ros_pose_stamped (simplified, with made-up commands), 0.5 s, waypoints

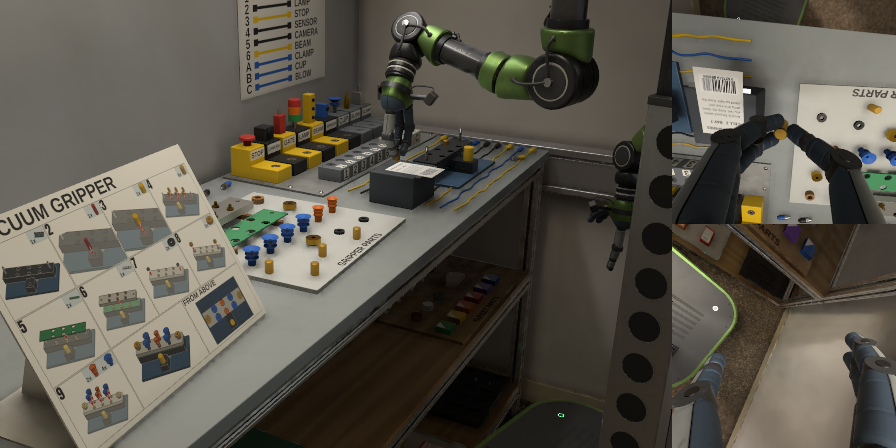R 146 -236 720, 44 -24 -87, 64 -60 49, 126, tips 0 -75 146, 12 74 147, -12 74 147. L 384 291 1009, 1 -4 -100, -26 97 -4, 4, tips 0 11 146, 12 -8 146, -12 -12 147. Base. Camera -642 1526 1440, 65 -67 -35, -71 -70 1
right_pose: {position: {x: 0.1465, y: -0.2358, z: 0.7205}, orientation: {x: 0.880, y: 0.399, z: 0.155, w: 0.208}}
right_gripper: {position: 0.1261}
right_thumb: {thumb_x: 0.0000, thumb_y: -0.0749, thumb_z: 0.1456}
right_index: {index_x: 0.0115, index_y: 0.0737, index_z: 0.1467}
right_middle: {middle_x: -0.0115, middle_y: 0.0737, middle_z: 0.1467}
left_pose: {position: {x: 0.3837, y: 0.2914, z: 1.0093}, orientation: {x: -0.129, y: 0.991, z: -0.022, w: 0.002}}
left_gripper: {position: 0.0040}
left_thumb: {thumb_x: 0.0000, thumb_y: 0.0109, thumb_z: 0.1455}
left_index: {index_x: 0.0115, index_y: -0.0084, index_z: 0.1463}
left_middle: {middle_x: -0.0115, middle_y: -0.0119, middle_z: 0.1472}
base: {forward: 0.0000, left: 0.0000, turn_left: 0.000}

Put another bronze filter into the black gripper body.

right_pose: {position: {x: 0.1465, y: -0.2357, z: 0.7204}, orientation: {x: 0.880, y: 0.399, z: 0.155, w: 0.208}}
right_thumb: {thumb_x: 0.0000, thumb_y: -0.0748, thumb_z: 0.1456}
right_index: {index_x: 0.0115, index_y: 0.0736, index_z: 0.1468}
right_middle: {middle_x: -0.0115, middle_y: 0.0736, middle_z: 0.1468}
left_pose: {position: {x: 0.4484, y: 0.0872, z: 1.0085}, orientation: {x: 0.143, y: 0.989, z: -0.027, w: -0.005}}
left_gripper: {position: 0.0000}
left_thumb: {thumb_x: 0.0000, thumb_y: 0.0021, thumb_z: 0.1422}
left_index: {index_x: 0.0115, index_y: -0.0034, index_z: 0.1443}
left_middle: {middle_x: -0.0115, middle_y: -0.0021, middle_z: 0.1434}
base: {forward: 0.0001, left: 0.0001, turn_left: 0.000}
